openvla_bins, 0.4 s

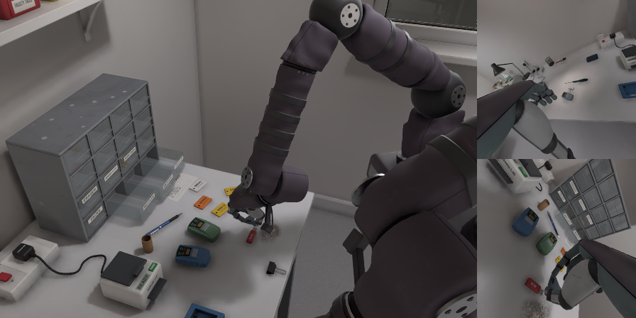R 27 164 1096, 13 56 82, -92 -23 30, 10, tips 15 24 140, 15 61 141, 6 36 72, -9 33 64, -22 33 57. L 58 278 485, 0 80 60, 98 -11 15, 114, tips 15 24 137, 21 -109 141, 4 -109 141, -13 -110 136, -28 -111 118. Camera 1605, 0 -80 -60

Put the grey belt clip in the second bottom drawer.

74 101 128 120 106 116 0 128 128 128 128 128 128 128 128 128 128 128 128 128 128 128 128 128 128 128 128 128 255 128 128 128 128 128 128 128 128 128 128 128 128 128 128 128
